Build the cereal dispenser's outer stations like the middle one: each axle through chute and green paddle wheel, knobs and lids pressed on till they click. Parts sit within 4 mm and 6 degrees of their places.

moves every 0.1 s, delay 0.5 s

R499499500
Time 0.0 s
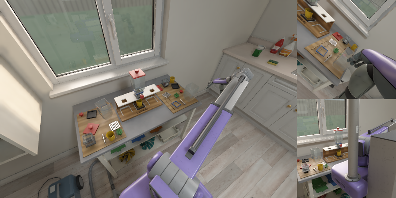C545 R626651424500600500441500581093t515490622i521603619m504605623r487605619l472601598e628604386

hold
Ri501500500r500493502l500498501
Ri502500500m501500500r500464501l501481507
Rm502500500r501442485l504457503
Rm502500500r503438464l509439482
Ri501500500r504460461l509451468
Rr503483471
Rr501496487l503492483
Rl502498494
R490500505502500499500t500504500i500497501m500496500r500500497l501499497
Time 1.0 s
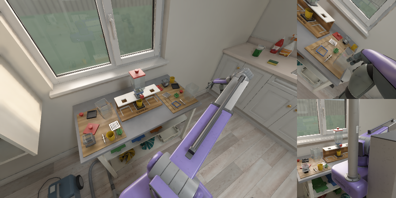C545 R626651424500600500441500581093t515490622i523603619m505605623r487572621l473582605e628604386

R476502514504499497500t500507500i500494502m500493500
R459506518505498496500t500510500i500491503m500490500l501500499
R448509517504497497500t500508501i500498500m500496500r500499499l501500499
R442511509502495498500t501532499i499486503m500483500r500499496l502500497
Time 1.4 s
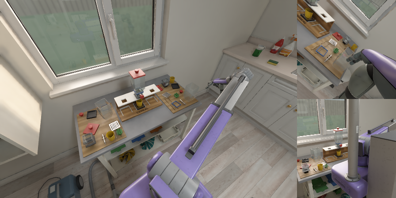C545 R626651424500600500441500581093t515490622i524603619m506605623r491532581l481533574e628604386

R439512501500493500500t500501500i500499500m500499500r500499500l501500500
R439512495499492501500t500503500i500496501m500497500
R438511493498492502500t500487499i500503499m500505499r500500502
R439509492498491502500i500501500m500501500
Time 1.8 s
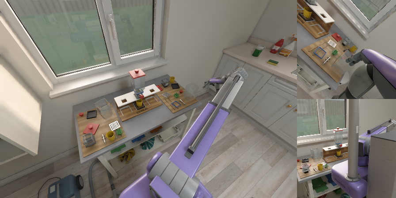C545 R618652429503600504440499580087t515497622i524598621m506599623r491532578l481532571e620605388

R439508490498491502500t500495499
R439508489499491501500
R439507488499491501500
R439506488499490501500
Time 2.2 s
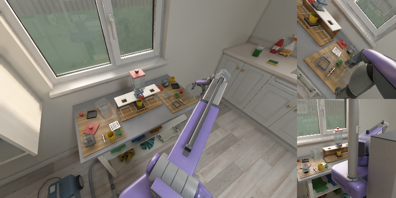C545 R595657430504600505433499575069t515508623i523592622m506592623r491531578l482532570e601609388

R439505487498490501500
R440505486499490501500
R439504485499490501500
R440503484499490501500
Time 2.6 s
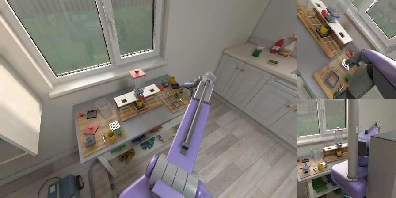C545 R572661426502600503425499566076t515502622i523593622m506593623r491531578l482532570e583612387

R440503483499489501500
R440502482500489501500
R440502481500489501500
R442501481500489501500
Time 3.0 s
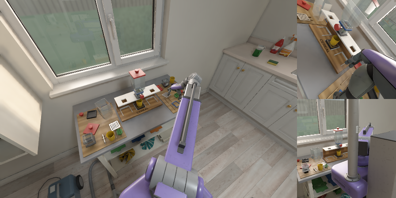C545 R548663421501600501417500556076t515502622i523593622m506593623r491531578l482532570e564614384

R441501480500488501500
R442500479500488501500
R441501478500487501500
R443501478500488501500
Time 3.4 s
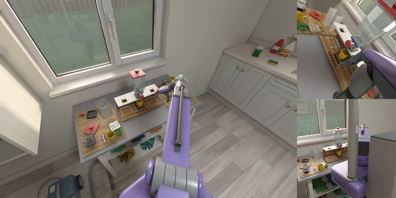C545 R525665414501600501410500543076t515502622i523593622m506593623r491531578l482532570e546616380

R442501477500487501500
R442500475501487501500
R443501475501487501500
R444501474500487501500
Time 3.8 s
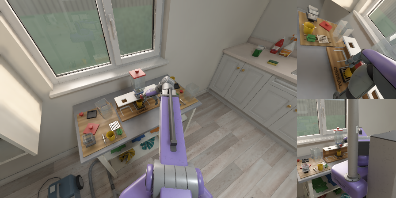C545 R499661408501600501405500530076t515502622i523593622m506593623r491531578l482532570e525612378

R445502474500488501500
R445503472500488501500
R445504472500488501500
R445504471500487501500
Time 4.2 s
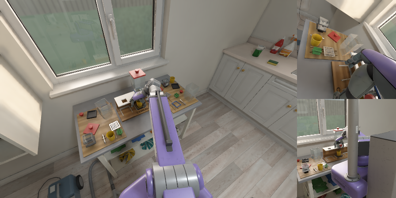C545 R477662399500600501401500513076t515502622i523593622m506593623r491531578l482532570e508612373

R446505471500487501500
R447507470500488501500
R447509470500488501500
R447510469499488501500
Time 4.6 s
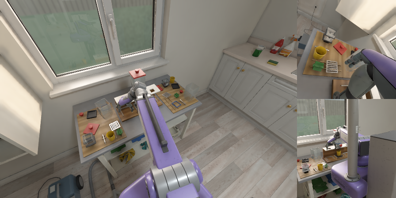C545 R455663388500600502400500496076t515502622i523593622m506593623r491531578l482532570e490613368

R449512469499489501500
R449514468499489501500
R450516468499490500500
R451518468499490500500
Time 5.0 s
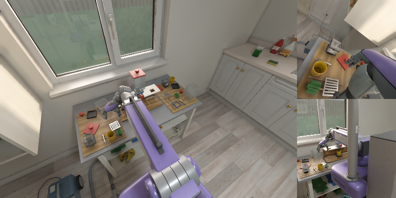C545 R431666375500600502403500477076t515502622i523593622m506593623r491531578l482532570e468616361

R452521469499491500500
R463522476499493500500
R477523485499495500500
R490518493
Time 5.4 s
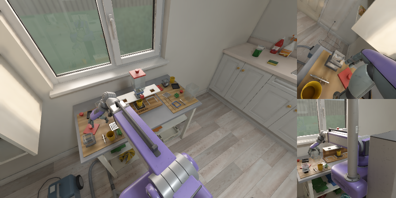C545 R414670364499600502407500464076t515502622i523593622m506593623r491531578l482532570e455619357

R497509498
hold
hold
hold
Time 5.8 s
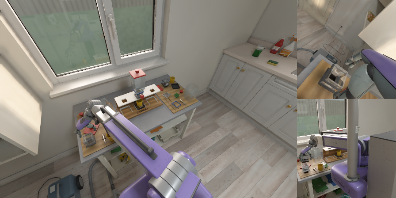C545 R396678352501600501412501453076t515502622i523593622m506593623r491531579l482532570e437625351

hold
hold
R502498501
hold
hold
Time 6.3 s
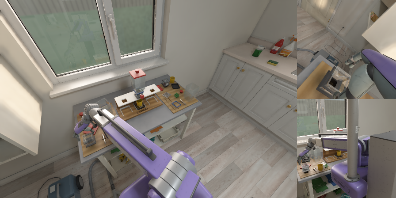C545 R393683350500600500413500451076t515502622i523593622m506593623r491531579l482532570e434629351

hold
R502507501
R502514502
R502517502
R502514501
R502508500
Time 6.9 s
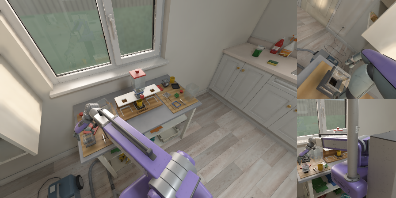C545 R393682350500600500413500451076t515502622i523593622m506593623r491531579l482532570e435629351

hold
hold
hold
Rt500503500i500497501m500497500
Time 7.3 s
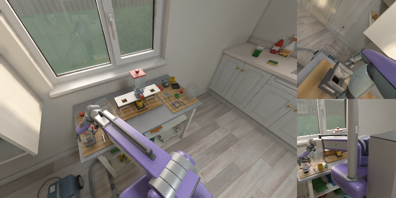C545 R393688351500600500413500451076t515502622i523593622m506593623r491531579l482532570e435633351

Rt500505500i500495501m500496500
Rm500496500
Rt500504500i500496500m500495500
Rt500503500m500495500
Ri500496500m500495500
Rt500503500i500495500m500495500
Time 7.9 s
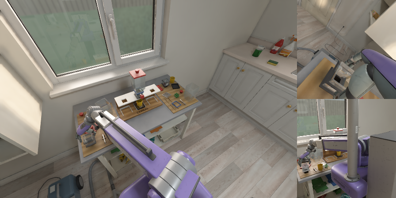C545 R393689351500600500413500451073t515503622i523591622m506591623r491531579l482532570e435635351

Rt500503500i500494500m500495500
Rt500503500i500495500m500495500
Ri500495500m500494500
Rt500504500i500498500m500498499r500500499
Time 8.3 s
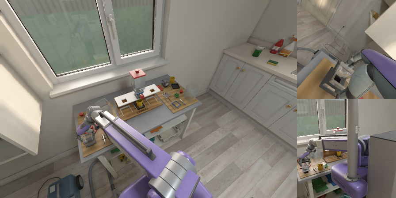C545 R393689351500600500413500451063t515508622i523586623m506586623r491531579l482532570e435635351

Rt500514499i500494500m500494499r500499497l501500497
Rt501522496i499490499m500490497r500499496l502499496
Rt501523495i499488499m500488497r500499496
Rt501524495i499486499m500486497r500499496l502499496
Rr500499496l501499496
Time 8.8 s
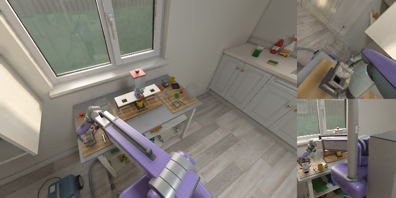C545 R393689351500600500413500451055t516510622i523580623m506580623r491531578l482532570e435635351

Rr500499496l501499496
Rt502524495r500499496l501499496
Rr500499496l501500497
R501498500r500499496
R501490500r500499496l500501498
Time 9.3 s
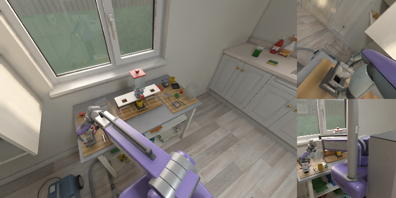C545 R393689351500600500413500451053t515513622i524580623m506580623r492530575l483531566e435635351

R501482500
R501478500r500500496l500501498
R501480500
R501487500
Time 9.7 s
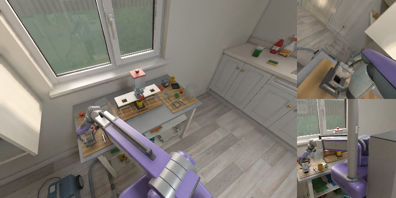C545 R393689351500600500413500451053t515512622i524580623m506580623r492528569l484530560e435635351

hold
Rr500501498
hold
hold
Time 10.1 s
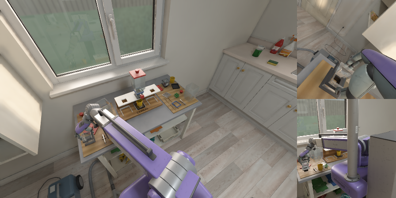C545 R393682351500600500413500451053t515512622i524580623m506580623r492528566l483531557e435629351

B497497500
B490487500
B481476500
B476470500
B478474500
B487485500
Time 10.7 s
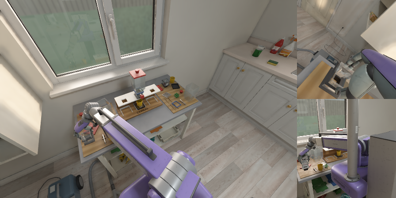C545 R393681351500600500413500451053t515512622i524580623m506580623r492529565l483531557e435628351

hold
hold
hold
hold
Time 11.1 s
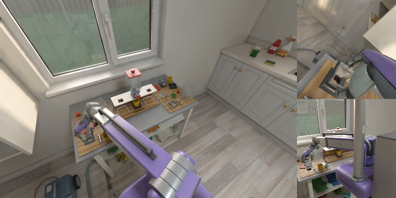C545 R400685349500600500412500452053t515512622i524580623m506580623r492529565l483531557e443633349

hold
hold
hold
R502491515500508498500
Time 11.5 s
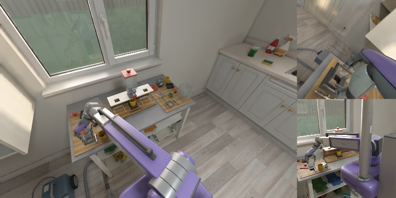C545 R399685352500600500412500452053t515512622i524580623m506580623r492529565l483531557e441632352

R503482530501517495500
R507474544501524494500
R510471547502526494500t503524495r500500498
R514469550502528496500
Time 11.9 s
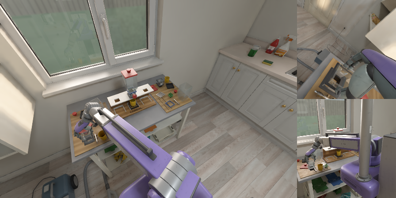C545 R392684349500600500412500452053t515512622i524580623m506580623r492529565l483531557e433631349

R516468550503528497500
R520468549503528498500
R522469547502526499500
R525470546502526500500
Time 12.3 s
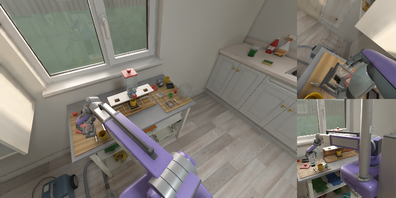C545 R393677360507600500404506473053t515512622i524580623m506580623r492529565l483531557e434625353

R527470546503526500500
R529471545503526501500
R531472544503526502500
R533473545503526502500
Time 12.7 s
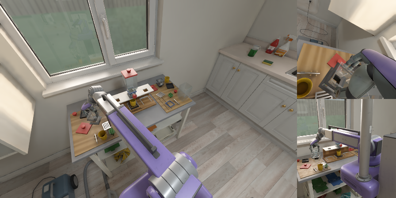C545 R400665379511599499401511510053t517512622i524580623m506580623r492529564l483531557e439615361

R535475544503526502500t500524495
R537478543503526503500
R538482542503527504500
R533495537502526503500
